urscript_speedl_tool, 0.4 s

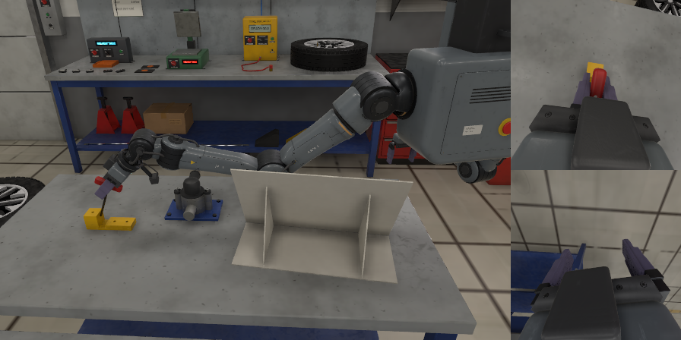R 627 760 1524, -3 100 9, 98 1 17, 94. L -455 568 965, -69 72 5, 8 1 100, 23. Base. Camera 1554, -1 47 89, 100 2 0

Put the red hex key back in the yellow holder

speedl(in_tool([0.001, -0.001, 0.000, 0.00, 0.00, 0.00]), a=5) # right
rq_move(0) # right
speedl(in_tool([0.065, -0.002, 0.040, 0.00, 0.00, 0.00]), a=5) # left
rq_move(255) # left
set_base([0.000, 0.000, 0.000])
